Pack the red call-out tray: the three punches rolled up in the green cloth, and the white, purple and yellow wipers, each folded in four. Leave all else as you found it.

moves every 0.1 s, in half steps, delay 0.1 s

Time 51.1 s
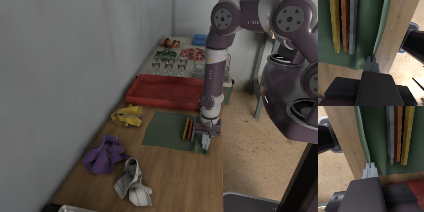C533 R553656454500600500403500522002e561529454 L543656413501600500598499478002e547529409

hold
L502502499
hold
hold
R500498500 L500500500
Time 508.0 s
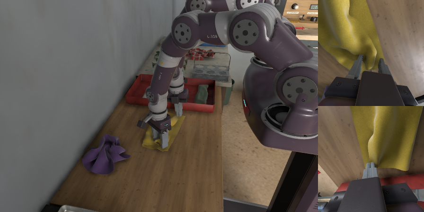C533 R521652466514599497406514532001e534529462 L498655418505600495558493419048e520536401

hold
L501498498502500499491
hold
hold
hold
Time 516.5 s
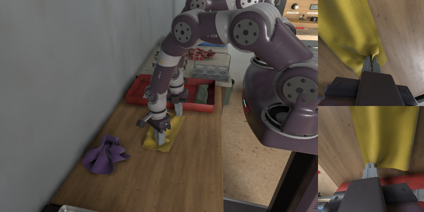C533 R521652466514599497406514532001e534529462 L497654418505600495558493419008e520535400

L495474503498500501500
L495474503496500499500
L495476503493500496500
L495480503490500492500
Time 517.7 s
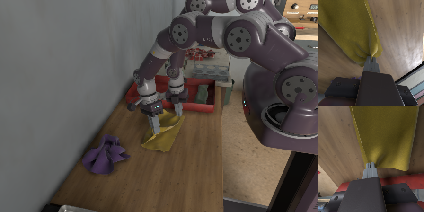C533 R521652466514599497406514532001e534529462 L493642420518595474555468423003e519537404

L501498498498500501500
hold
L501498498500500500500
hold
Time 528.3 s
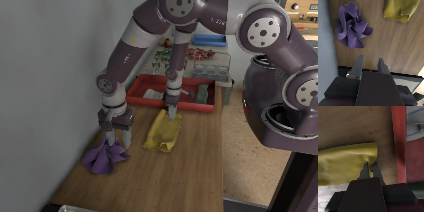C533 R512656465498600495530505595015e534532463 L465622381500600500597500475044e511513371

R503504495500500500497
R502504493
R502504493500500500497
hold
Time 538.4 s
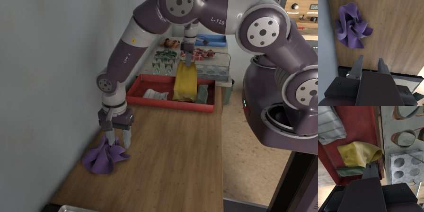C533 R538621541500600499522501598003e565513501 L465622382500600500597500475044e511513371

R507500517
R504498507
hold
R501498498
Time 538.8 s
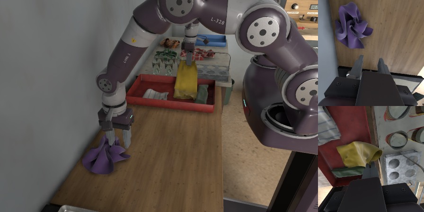C533 R539622546500600500522500598003e565515504 L465622382500600500597500475044e511513371

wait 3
R500498500
R501500504500498500500
R502504508
R503508510501498502500
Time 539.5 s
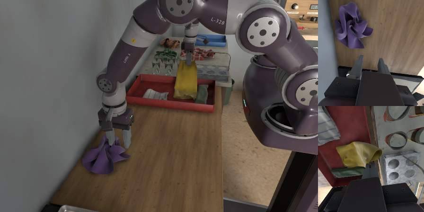C533 R539622546500600500521500598003e565516504 L465622382500600500597500475044e511513371

R502512514502498501500
R502512516502496499500
R502510516
R502508514500498500500
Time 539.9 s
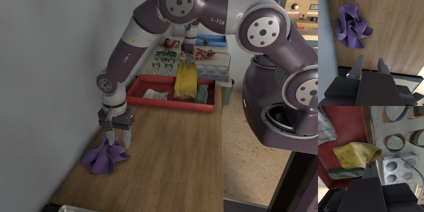C533 R539625550500600500520500598003e565520506 L465622382500600500597500475044e511513371

R501506510501498502500
R501502504
hold
hold
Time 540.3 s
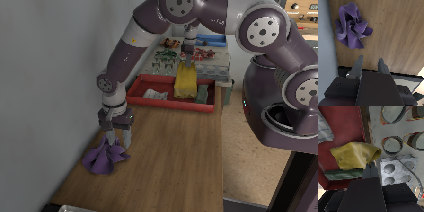C533 R539627552499600500518500598003e565522508 L465622382500600500597500475044e511513371

hold
R500498500
hold
hold
hold
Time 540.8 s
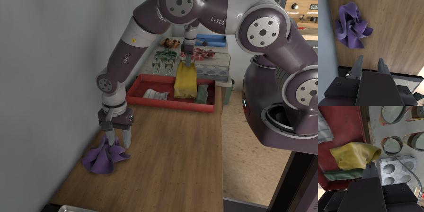C533 R539627553499600500518500598003e565523508 L465622382500600500597500475044e511513371

R502498491
R501500487502498499500
R499502480504498499500
R499504471
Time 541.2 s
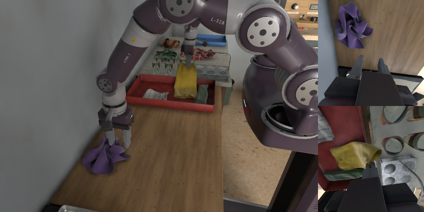C533 R539627551500600501517499598003e565522508 L465622382500600500597500475044e511513371

R497504466504500499500
R496506462504498499500
R496508462506498498500
R496510462506498498500
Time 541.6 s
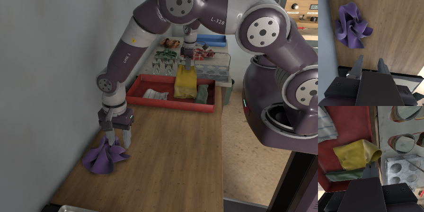C533 R538629544500600504517496599003e563519504 L465622382500600500597500475044e511513371

R496512462506498498500
R497514464506498498500
R497516464506498498500
R499516463508498498500
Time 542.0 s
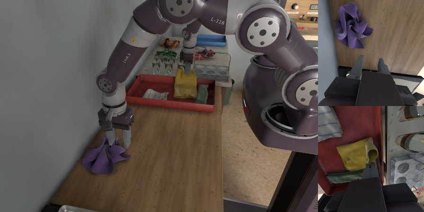C533 R537632536502600509515491598003e561518500 L465622382500600500597500475044e511513371

R497516466508498498500
R497518466508500498500
R498520469508500498500
R500524469506498498500
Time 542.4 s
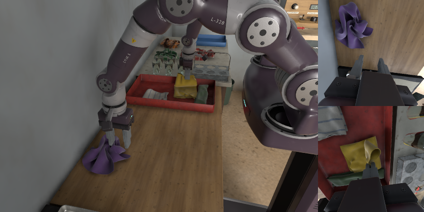C533 R536636530503599514515486598003e557519496 L465622382500600500597500475044e511513371

R501526471505498497500
R499526473507500496500
R500528475507500496500
R500528475505500497500
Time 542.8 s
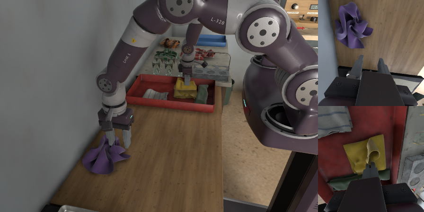C533 R535643524506598519514480597003e554523492 L465622382500600500597500475044e511513371

R501526479505500497500
R502524485505500497500
R501516489
R502510493502500499500
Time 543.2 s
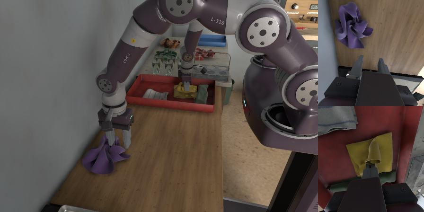C533 R535649520509597523513476596003e553529488 L465622382500600500597500475044e511513371

R503504495
hold
hold
hold
hold
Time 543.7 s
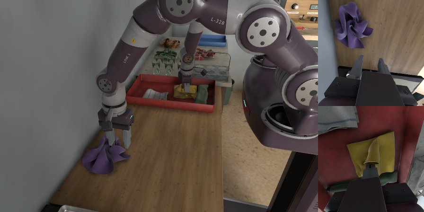C533 R535650520509597523513476596003e552531488 L465622382500600500597500475044e511513371

R501498496500500500514
R500496492500500500521
R498496486
R499496482502500499518
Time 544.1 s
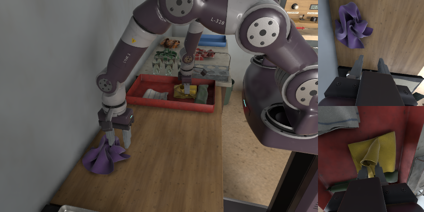C533 R535650518509597523513476596024e552530487 L465622382500600500597500475044e511513371

R500496475
R499496473500500500507
R497494472
R497492472
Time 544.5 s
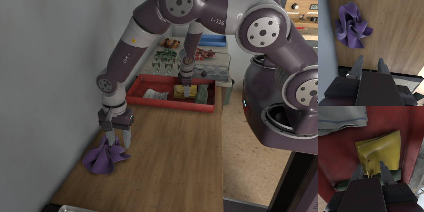C533 R534649514509597524513475596049e552530484 L465622382500600500597500475044e511513371

R497488472498500501500
R497484474494500502500
R496476476493500504500
R492468479491502504500
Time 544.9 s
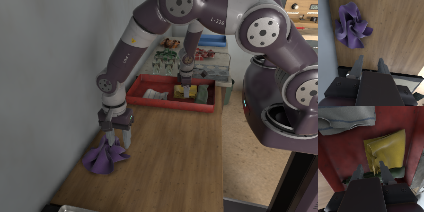C533 R533646508508597521513478597049e551527481 L465622382500600500597500475044e511513371

R493466481490500503500
R493470483490500503500
R495478489492500502500
R498486494
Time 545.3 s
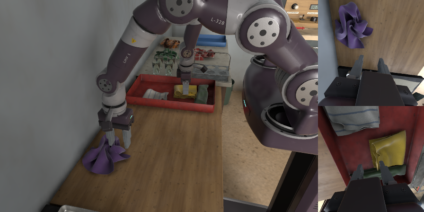C533 R531640504506599515514484598049e551519480 L465622382500600500597500475044e511513371

R501492496498500501500
hold
hold
hold
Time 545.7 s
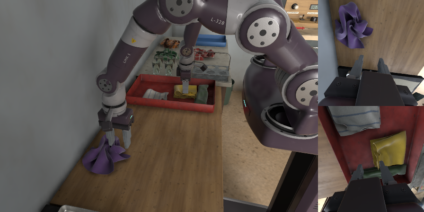C533 R531639504506599514514486598049e550517481 L465622382500600500597500475044e511513371

R497496490498500501500 L501500496500498500500
R490492478498502501500 L500500494500496500500
R480488464496502501500 L497500488500492500500
R472484449494502502497 L496500485500490500497
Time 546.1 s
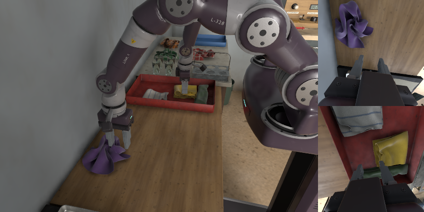C533 R530638502505599513515486598049e550517479 L465623381500600500597500476044e510513371

R464482435492504502500 L495500481502488499500
R460480426490504503497 L494500479500486500500
R456480421490502503500 L494500479500486500500
R454482419490502503500 L497500480500486500500
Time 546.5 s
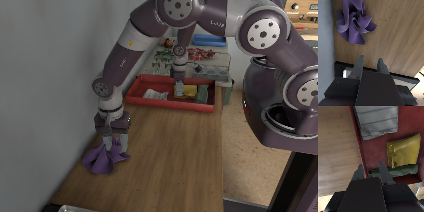C533 R521634487505600507517492598045e546514472 L463623377500600500599500487041e510513368

R452486420490504503500 L497502480500486500500
R451490416493504504500 L497502480500488500500
R450494412495502503500 L495502481500488500497
R447496411495502505497 L495502483500488500500
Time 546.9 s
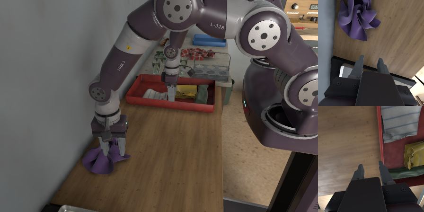C533 R511632469503600503520496598045e541512462 L462624373501600500600499496040e509514366

R445500411495502505500 L497502482500488500500
R445500409496504507500 L497502482501488502500
R445500411496504507500 L495502483501488502500
R447500411495502505500 L495502483500488500500
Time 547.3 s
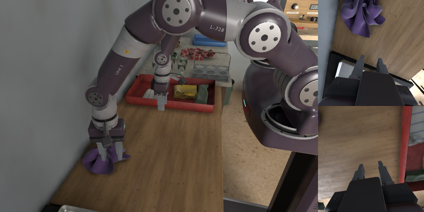C533 R499632450499600501522499598042e537515450 L461625369500600501600500506038e508515363

R447500411495502505500 L497502482498486501500
R447500411496502507497 L498502484498486501500
R445500411496502507500 L498502484500488500500
R446502413495502505500 L498502484500488500497
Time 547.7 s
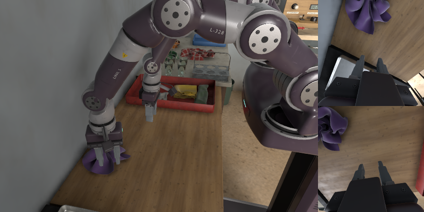C533 R487632431496600499523502597039e534520439 L460626365500600500599500515038e507516361

R449504418495502505500 L498502486500490500497
R454508427495502505500 L497500488500492500500
R458514437495502505500 L498498492500494500500
R463520446497502505500 L501498498500496500500
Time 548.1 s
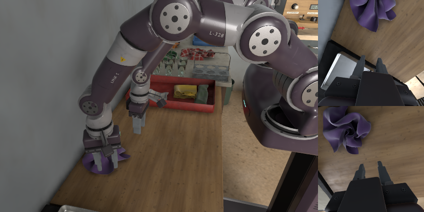C533 R477633416494600497525504597039e530528429 L459626362500600500598500522035e506517359

R465524455497500505497
R469526461497500505500 L502498501
R473524468
R478522473
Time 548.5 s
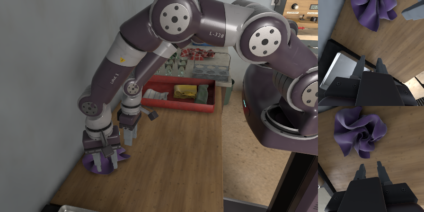C533 R469639404491600496525506597036e528539424 L459626362500600500597499524035e506517359

R484516479
R491508488499500502500
R495502495
L502498501
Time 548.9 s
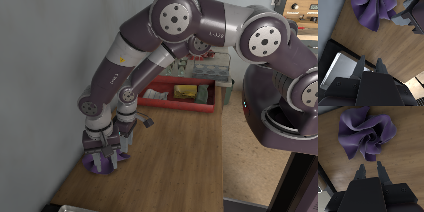C533 R465642400491599496525507596036e527547422 L458626362500600500597499524035e506517359

hold
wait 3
R505498505
hold
hold
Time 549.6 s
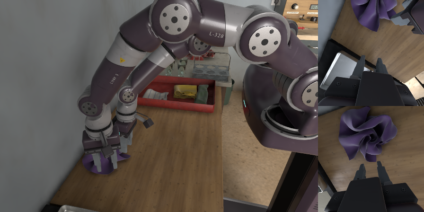C533 R465643400490599495525507596036e527547422 L458626362500600500597499524035e506518359

L503498503
hold
hold
R501502504
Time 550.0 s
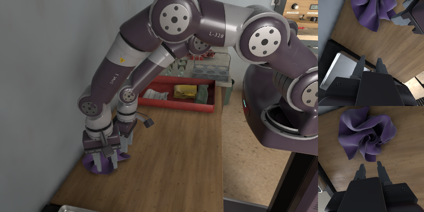C533 R466643401490599495525507596036e527547422 L458626362500600500597499524035e506518359

R502506506
R504514507
R504520509
R503526512
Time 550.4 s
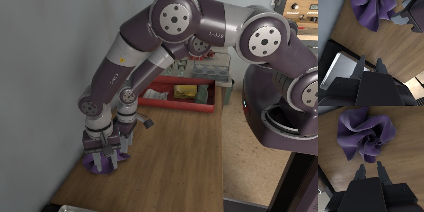C533 R465644401490599495525507596036e526549422 L459626362500600500597499524035e506518359

R503528512502500499500
R502528508
R501524504500498500500
R500518500
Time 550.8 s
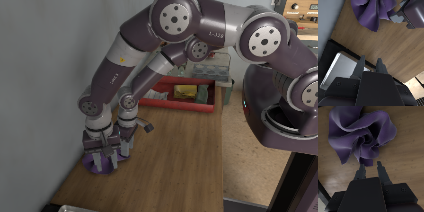C533 R466651403491600496526506597036e526555423 L458626362500600500597499524035e506518359

R501514496
R500508492
R500504492
R501502496
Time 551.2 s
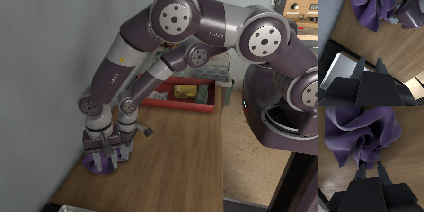C533 R465654402491600496525506597036e526560423 L459626362500600500597499524035e506517359

R501502498
hold
hold
hold
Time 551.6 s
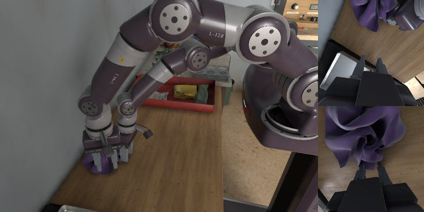C533 R465655401491600496525506597036e526561422 L459626362500600500597499524035e506518359

R502498501
R502502501
R502506501
R502506501
R502508501
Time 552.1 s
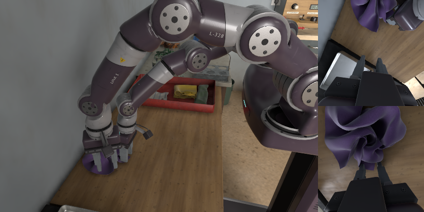C533 R464656401491600496525506597036e526562422 L459626362500600500597499524035e506517359

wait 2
R502506501
hold
R502506501498500501500
hold
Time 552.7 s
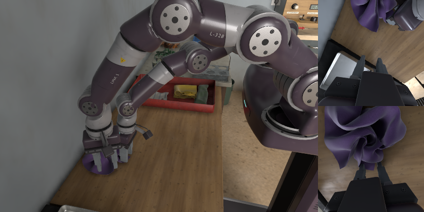C533 R464656401492600497525505597036e526563422 L459626362500600500597499524035e506518359

hold
R502506501500500500500
R502506501504500501500
hold
hold
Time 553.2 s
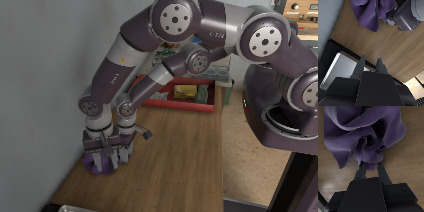C533 R464656401492600498525504597036e526564422 L459626362500600500597499524035e506518359

hold
R502504501
R502504501500500500500
hold
hold
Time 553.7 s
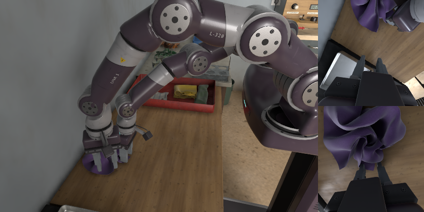C533 R464656401492600499525503597036e527565421 L459626362500600500597499524035e506518359

R502504501498500501494
R502504499
R503504495499500502494
R502504493 L502498499
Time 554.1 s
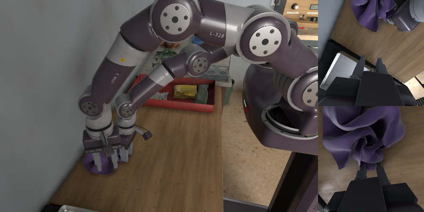C533 R464656402492600499525503597031e527566421 L459626362500600500597500524035e506518359

R502504493498500501495
R502504491
R500504494498500501494
R500504492
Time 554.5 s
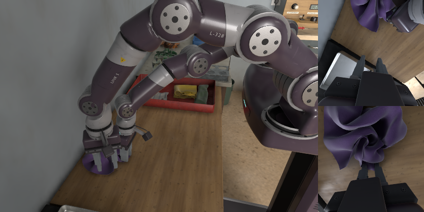C533 R464656401492600500525502597023e527566421 L459626362500600500597499524035e506518359

R500504494498500501496
R503504495
R503504495499500502496
R503504495
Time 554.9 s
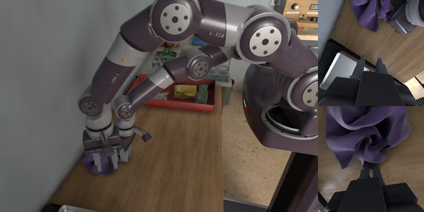C533 R464656399492600499525503597014e527568421 L459626362500600500597499524035e506518359

R503506495500500500496
R503506495
R503504495
hold
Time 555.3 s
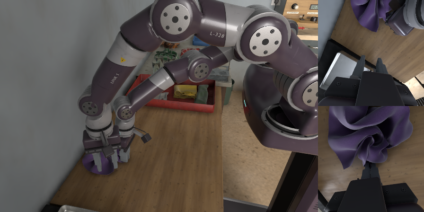C533 R463656398492600499525503597006e528570420 L459626362500600500597499524035e506518359

R504506501
hold
hold
hold
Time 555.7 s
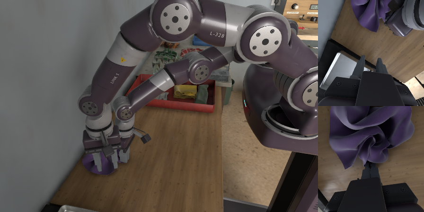C533 R463656398492600499525503597006e528572420 L459626362500600500597500524035e506518359

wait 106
R504500501
R509500502
R509496502499500502500e491458498
R511490503499500502495e491448496
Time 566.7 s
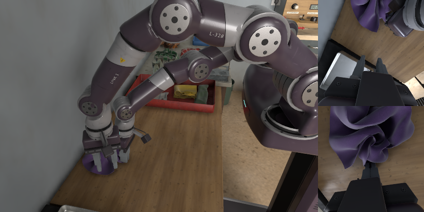C533 R463656398491600499525503597005e528570420 L458626362501600500597499524035e506518359

R514482505498498501500
R516474504498494501500
R518472506498488501500
R519470508498482501500
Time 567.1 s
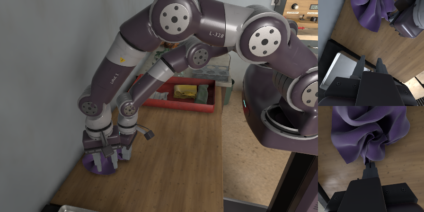C533 R466653398491600497523505597003e526558420 L459626362501600500597499524035e506517359

R517470508500480500500
R516474506500480500500
R514482505500486500500
R509486504500490500500
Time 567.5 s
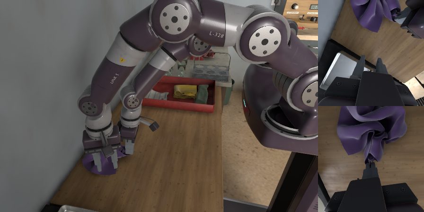C533 R469647399490599495509506599003e526547420 L459626362501600500597499524035e506517359

hold
hold
hold
hold
hold
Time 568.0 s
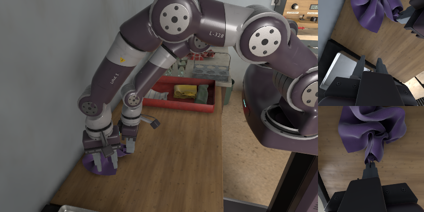C533 R470646400491599495505506600003e526545421 L459626362500600500597499524035e506517359

hold
R505496503502496499500
R507492504502490499500 L503498503
R510488508502484499500 L503500505
R513484511502476499500 L504500509498500501503
R513480511504470499500 L504502509
